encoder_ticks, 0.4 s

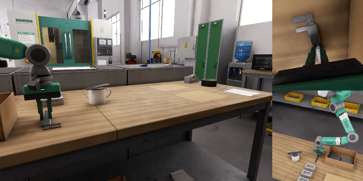R joints -73 61 133 124 -42 -77 -87, 260 -16 12, 0 0 -100, -32 95 0, 16. Torso joints 321. Base. Camera -351 -253 235, 96 -16 -21, -16 -99 0
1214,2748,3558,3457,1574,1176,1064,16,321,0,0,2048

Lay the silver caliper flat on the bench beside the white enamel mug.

1256,2720,3524,3525,1573,1080,993,0,321,0,0,2048
